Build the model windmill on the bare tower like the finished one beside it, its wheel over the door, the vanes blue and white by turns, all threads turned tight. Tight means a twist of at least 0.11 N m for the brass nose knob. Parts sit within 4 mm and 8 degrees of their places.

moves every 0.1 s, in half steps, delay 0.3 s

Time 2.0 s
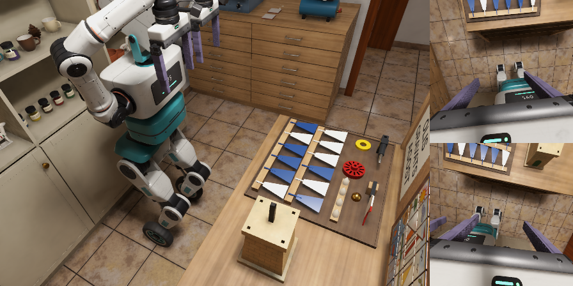C543 R465612443500600500456500410128e401581425 L486626508500600500456500410128e484583579

hold
R500494500 L500494500
R500482500e500482500 L500482500e500482500
R500466500e500464500 L500466500e500464500
R500454500e501456502 L500454500e500456500
R500450500e504458503 L500450500e499458498
R500454500e502458504 L500454500e499458498
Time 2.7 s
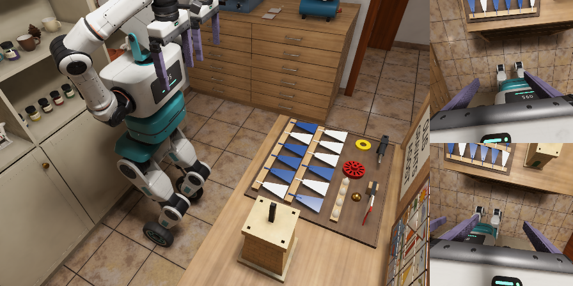C543 R465609442500600500456500410128e402579426 L486623508500600500456500410128e484582579

R500460500e501460502 L500460500e500460500
R500464500e498462496 L500464500e501462502
R500476500e496464493 L500476500e502464504
hold
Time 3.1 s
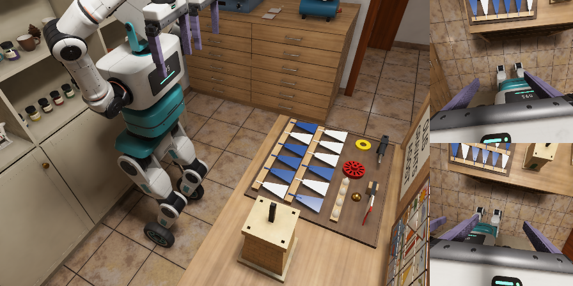C543 R465599442500600500456500410128e402570426 L486612508500600500456500410128e484572578

hold
hold
hold
hold
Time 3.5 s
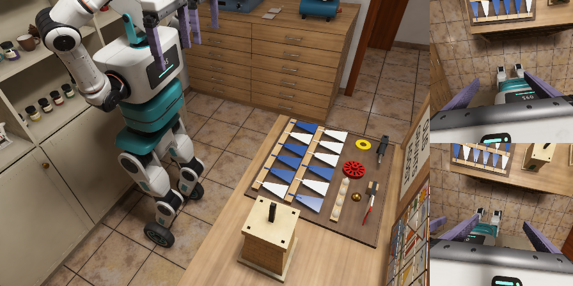C543 R465595443500600500456500410128e401563425 L485608508500600500456500410128e484565579

hold
L498500496499498503500
L494504492496494506500
L489508488494490510500
L482508482489486514500
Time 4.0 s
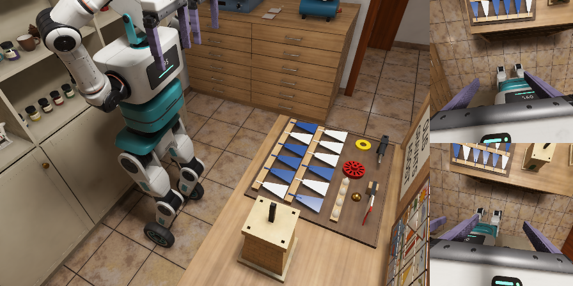C543 R465595443500600500456500410128e401563425 L485608508500600500456500410128e484566579

L477508476488480520500
L472508472487476527500
L468504464485470532500e512510514
L464498460483464538500
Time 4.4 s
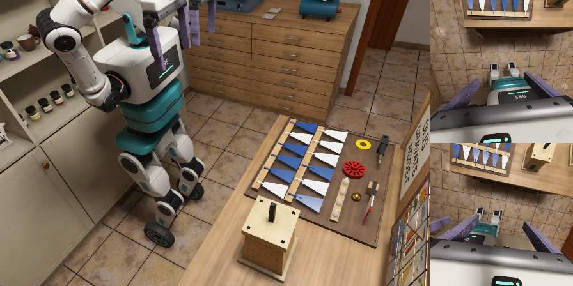C543 R465595443500600500456500410128e401563425 L482609505491599493465490407128e485567580

L461492455484458544500
L461484450487452554500
L463472445489448562500
L465458439492446569500e518520522
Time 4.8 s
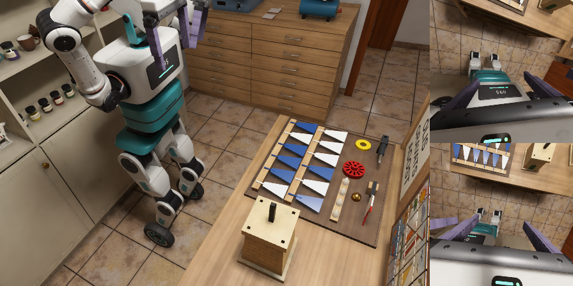C543 R465595442500600500456500410128e401563425 L475610496469592477494474404128e488569583

L468442438496442576500e514520522
L474430437500440583500e515522526
L484422438502442589500e514522527
L495418442505446594500e511520526
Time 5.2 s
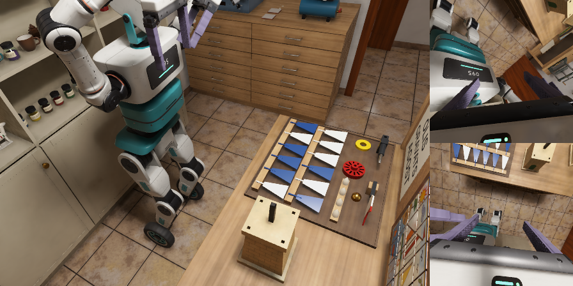C543 R465595443500600500456500410128e401563425 L467602484443568453546478414128e493574587

L507420447510448598500e510520524
L525430452516450602500e507520523
L547446456520450606500e506518521
L569468460527450610500
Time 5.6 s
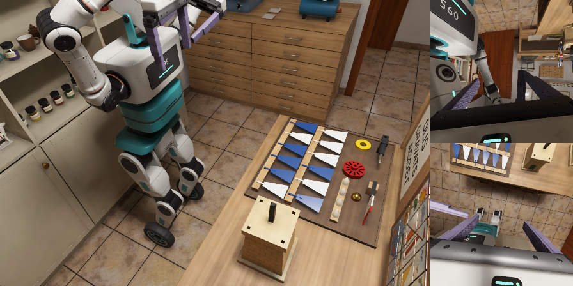C543 R465595443500600500456500410128e401563425 L464585470437527427577527443128e496578592

L588494466529450611500
L601524473529450611500
L609554485531448610500
L615580497534446606500
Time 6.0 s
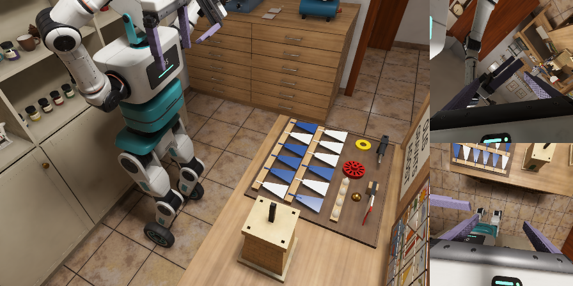C543 R465595443500600500456500410128e401563425 L476575461460498408542589480128e497581597

L622598510535444599500
L637606522533438591500e504508503
L657602535531434578500e515514495
L678596551528430564500e520512486
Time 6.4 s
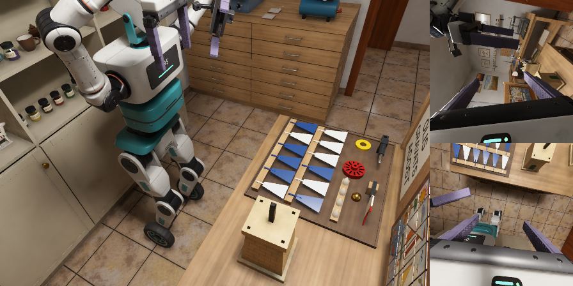C543 R465595443500600500456500410128e401563425 L501589458500506400463593505128e499586601

L687592568528430555500e520510478
L676592585528430551500e523510475
L650594596529434548500e522510473
L621594605529438548500e522510473
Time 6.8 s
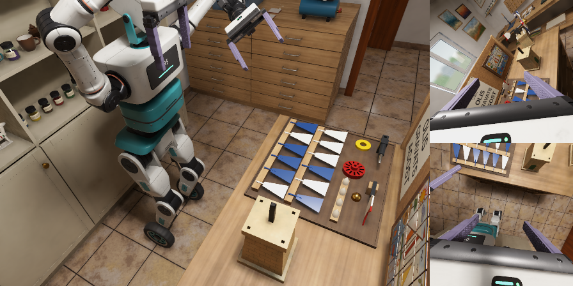C543 R465595443500600500456500410128e401563425 L536612467537538415418557490128e502589600

L589590609528444546500e520512474
L562584608525448545500e518512478
L539576603524452544500e518512478
L519566596523458540500e516512478
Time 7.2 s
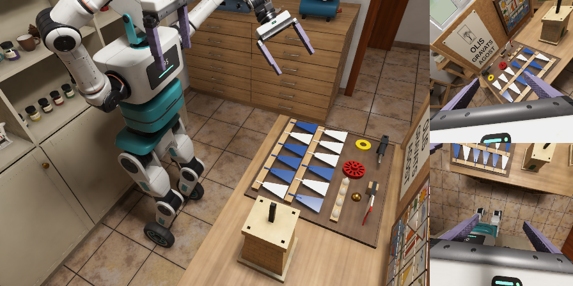C543 R465595442500600500456500410128e401563425 L567633489548571448414528457128e507592595

L505558585522464538500e515514481
L495548574518468536500
L488538564516472532500
L484530557515476530500
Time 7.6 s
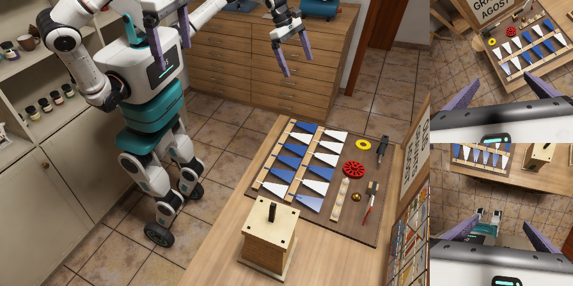C543 R465595442500600500456500410128e401563425 L574649511534591477426510433128e511595591

L482522548513480525500
L483516538511484521500
L486512530509488518500
L489508522506490512500
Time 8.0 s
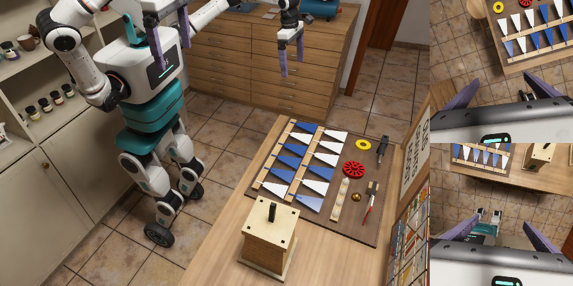C543 R465595443500600500456500410128e401563425 L571657525513599493440502420128e514598587

L491506513505494509500
L495502507
hold
L500500500500498500500
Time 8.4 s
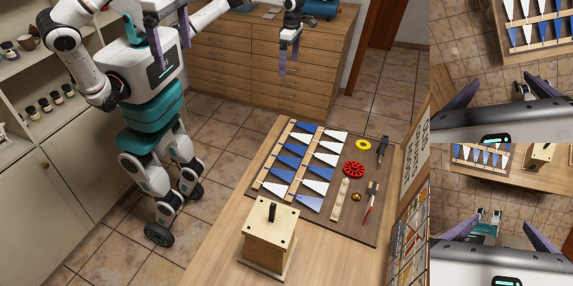C543 R465595442500600500456500410128e401563425 L568660531501600499447500415128e515599585

hold
hold
B500500499
B500500494
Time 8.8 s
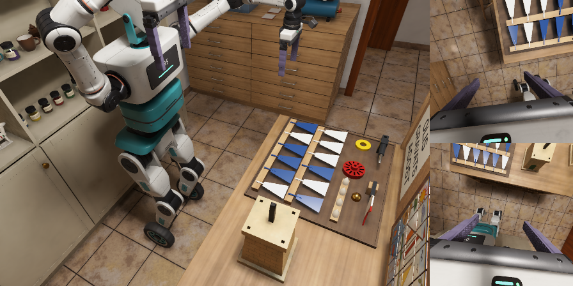C543 R465595443500600500456500410128e401563425 L567660532500600500448500414128e515599585

B500500484
B501500474
L501498497 B501500465
R499500498 L501500497500502500500 B501500456
L499500498 B501500448
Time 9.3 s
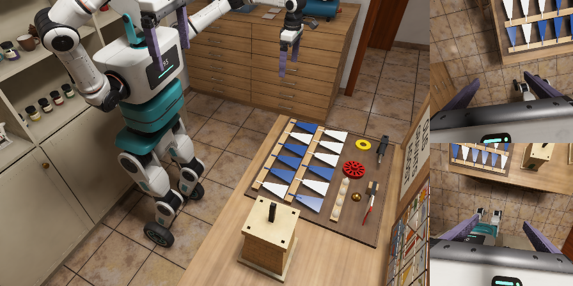C543 R463595441500600500454500411128e399563425 L568660528500600500447500415128e517599583

R497500499 B502500441
L499500498 B502500435
B502500430
L499500498 B502500426
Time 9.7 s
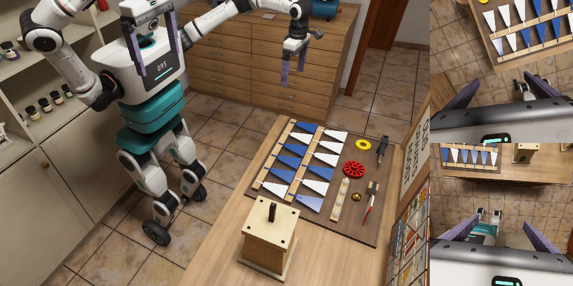C543 R453595435500600500442500418128e387563427 L568660507500600500435500424128e525599567

B502500424
B502500422
B502500422
B502500423
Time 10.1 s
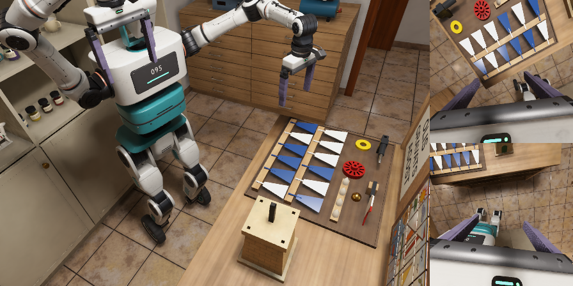C543 R435595427500600500426500432128e369563434 L563660472500600500420500439128e533599541

B502499426
B502499429
B502500434
B502500440
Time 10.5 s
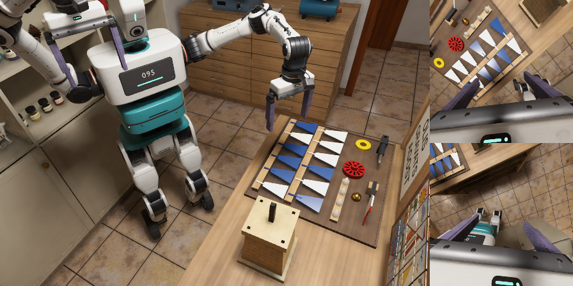C543 R413595423500600500412500452128e351563445 L548660436500600500408500460128e536599510

B502500447
B501500454
L501500502 B501500462
B501500472
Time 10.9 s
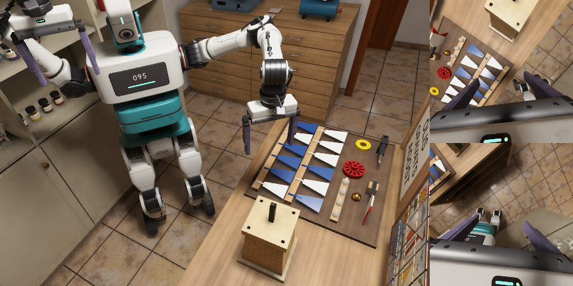C543 R394595424500600500404500471128e338563459 L529660409500600500402500480128e532599483

L503500501 B500500482
B500500492
R503500501 L503500501 B504500501
L503500501 B513500511
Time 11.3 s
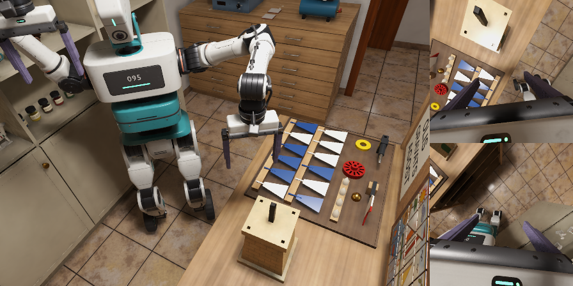C543 R383595426500600500401500483128e332563467 L515660395500600500400500492128e528599469

B525501521
L503504496500498500500 B536501531
R504502494 B546501538
B553502544
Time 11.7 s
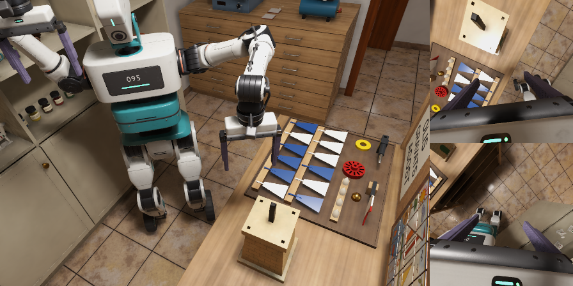C543 R384594425500600500401500483128e332563465 L516660394500600500400500492128e529599467

L502500499 B559503549
R504500498 B562503553
B564503554
B563503553
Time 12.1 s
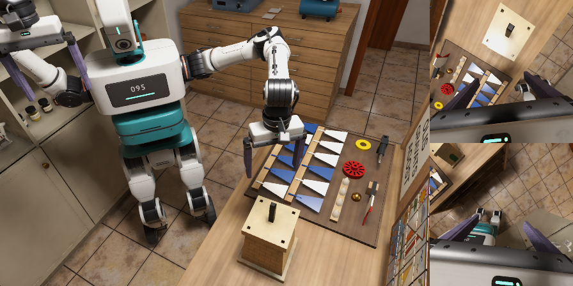C543 R398595402500600500404500472128e343563438 L533660387500600500402500480128e538599462

B559503550
B553503546
B546502540
B538501532
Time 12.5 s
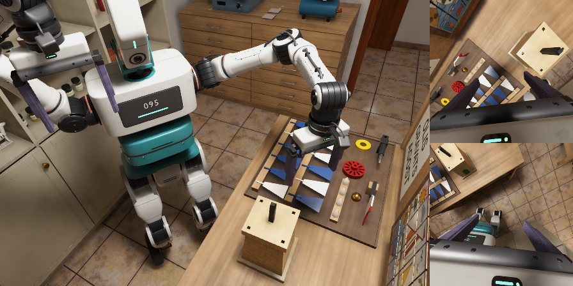C543 R424595374500600500410500457128e363563400 L560660381500600500407500464128e551599456

B527501523
B516501514
R496498505 L496498502
hold
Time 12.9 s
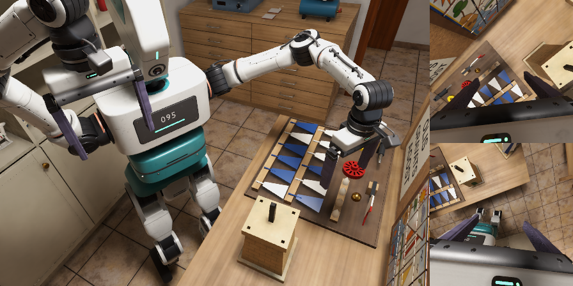C543 R447595356499600500416500446128e383563374 L580660380500600500412500453128e562599453

hold
hold
hold
hold
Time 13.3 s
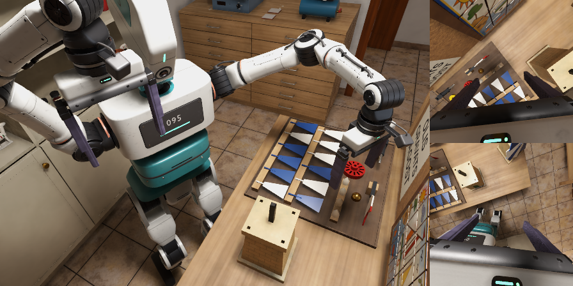C543 R451595353500600500417500444128e387563369 L584660381500600500413500451128e565599453

hold
L501520502500500500460
L502546504500500500460
L505574506500500500460
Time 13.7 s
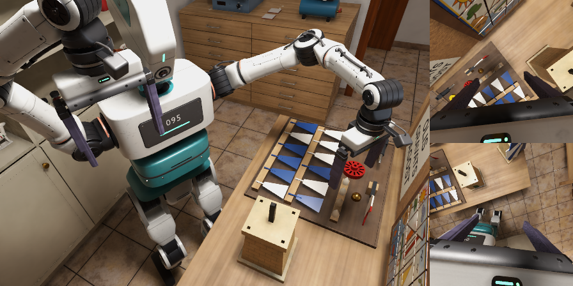C543 R451595353500600500417500444128e387563369 L584660381500600500413500451128e564599453

L505592506e515532508
L504606507500498500460e514534506
L504612507500498500460
L505608504498500501460e518554504
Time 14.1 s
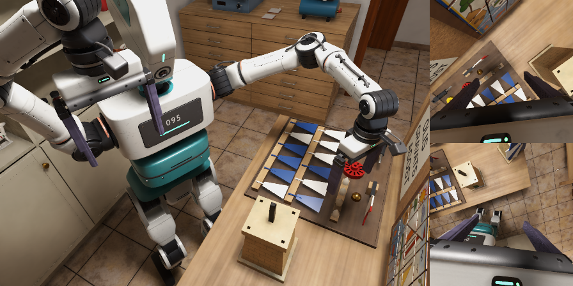C543 R451595353500600500417500444128e387563369 L584669381500600500413500451124e567603454

L502596504498500501471e514550502
L501572502
L500548500
L500524500
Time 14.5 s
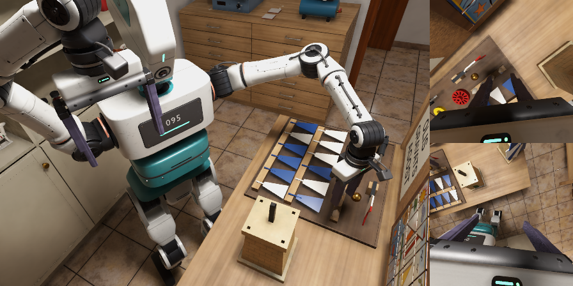C543 R451595353500600500417500444128e387563369 L585694383500600500413500450044e570613455

L500508500
hold
hold
L502514499
